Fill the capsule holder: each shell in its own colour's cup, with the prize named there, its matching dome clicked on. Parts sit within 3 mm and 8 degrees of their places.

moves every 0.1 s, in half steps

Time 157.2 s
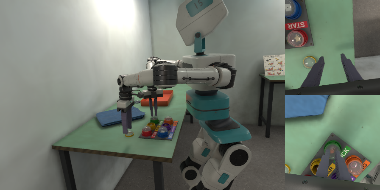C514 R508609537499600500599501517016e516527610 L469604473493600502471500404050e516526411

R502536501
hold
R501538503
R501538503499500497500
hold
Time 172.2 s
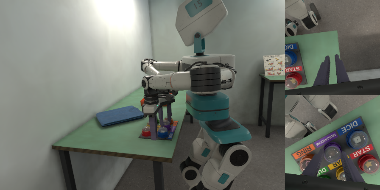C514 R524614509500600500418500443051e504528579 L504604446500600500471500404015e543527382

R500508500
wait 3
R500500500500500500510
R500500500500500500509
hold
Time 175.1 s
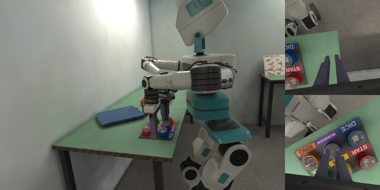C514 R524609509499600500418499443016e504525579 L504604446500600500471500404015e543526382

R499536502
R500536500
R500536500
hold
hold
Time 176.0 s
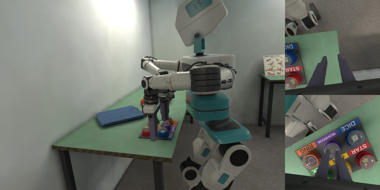C514 R524607509500600500418500443016e504525580 L504604446500600500471500404043e543527382

R500460500500500500540 L502500501500500500540
R500452500500500500540 L500502500500500500526
R500428500500500500540
R500408500500500500539
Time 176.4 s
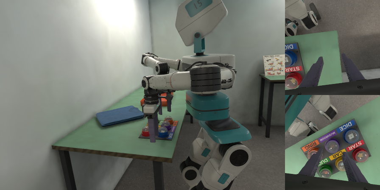C514 R524593509500600500418500443069e506519581 L504604446500600500471500404063e543526382

R500420500 L500500500
R502446501
R500474500
hold
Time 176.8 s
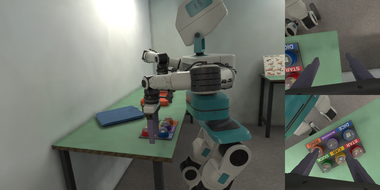C514 R524583509500600500418500443080e508513582 L504604446500600500471500404079e543526382

hold
hold
hold
hold
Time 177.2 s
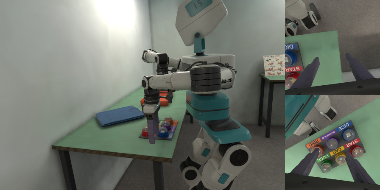C514 R524583509500600500418500443080e508513582 L504604446500600500471500404079e543526382

R500500500
hold
hold
hold
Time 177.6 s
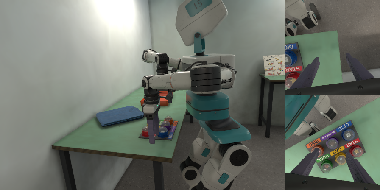C514 R524583509500600500418500443080e508513582 L504604446500600500471500404079e543526382

done
